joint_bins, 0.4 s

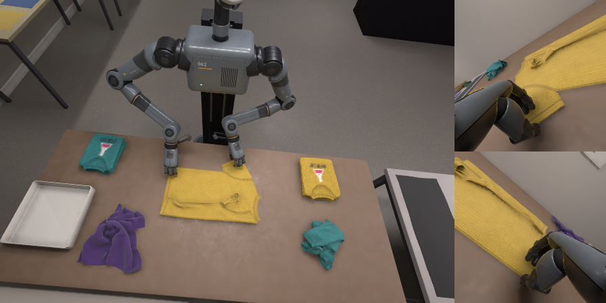R joints 1 64 -62 122 -17 -55 89, 396 -199 18, 7 0 -100, 100 -2 7, 27, tips 16 25 124, 25 68 125, 6 69 124, -15 69 121. L joints -8 36 -66 119 -34 -89 102, 327 117 18, 7 1 -100, -86 -51 -7, 27, tips 17 -25 123, 25 -68 124, 6 -68 125, -15 -69 121. Torso joints 742. Base. Camera 872 22 1085, -49 5 -87, -4 100 7

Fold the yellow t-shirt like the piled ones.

129 127 128 128 130 128 127 32 128 138 125 128 122 127 128 125 128 129 123 128 128 128 129 127 129 129 128 18 129 114 125 127 136 126 128 132 126 129 132 128 128 128 128 128
